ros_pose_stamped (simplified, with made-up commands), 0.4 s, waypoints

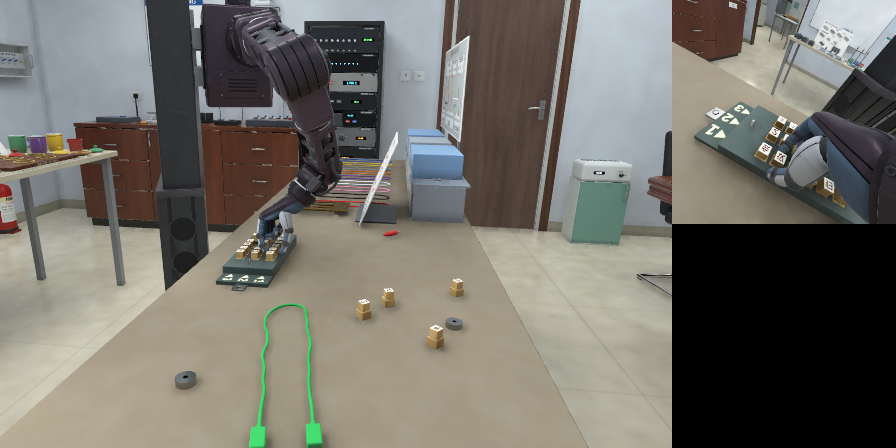R 70 -325 35, -11 -28 -95, -92 40 -1, 13, tips 13 20 105, 13 54 104, 5 37 59, -8 34 53, -18 33 48. Base. Camera -74 -1239 359, 28 92 -28, 96 -29 1
pose: {position: {x: 0.0697, y: -0.3251, z: 0.0350}, orientation: {x: 0.540, y: -0.828, z: 0.088, w: 0.125}}
gripper: {position: 0.0127}
thumb: {thumb_x: 0.0126, thumb_y: 0.0204, thumb_z: 0.1046}
index: {index_x: 0.0129, index_y: 0.0542, index_z: 0.1045}
middle: {middle_x: 0.0055, middle_y: 0.0373, middle_z: 0.0589}
ring: {ring_x: -0.0081, ring_y: 0.0338, ring_z: 0.0530}
little: {little_x: -0.0183, little_y: 0.0327, little_z: 0.0475}
base: {forward: 0.0000, left: 0.0000, turn_left: 0.000}

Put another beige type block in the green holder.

pose: {position: {x: 0.0844, y: -0.3377, z: 0.0591}, orientation: {x: 0.534, y: -0.831, z: 0.123, w: 0.096}}
gripper: {position: 0.0136}
thumb: {thumb_x: 0.0127, thumb_y: 0.0216, thumb_z: 0.1040}
index: {index_x: 0.0124, index_y: 0.0583, index_z: 0.1054}
middle: {middle_x: 0.0055, middle_y: 0.0372, middle_z: 0.0609}
ring: {ring_x: -0.0081, ring_y: 0.0337, ring_z: 0.0558}
little: {little_x: -0.0179, little_y: 0.0325, little_z: 0.0490}
base: {forward: 0.0000, left: 0.0001, turn_left: 0.000}
